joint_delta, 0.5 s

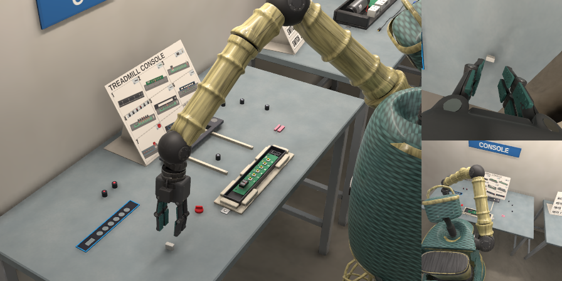R joints 135 -9 46 96 -28 -41 -26, 637 269 96, 0 18 -98, -100 7 1, 40. Torso joints 567. Base. Camera 136 1309 1171, 29 -77 -57, -94 -35 0

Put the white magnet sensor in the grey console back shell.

R480483496481497518499500
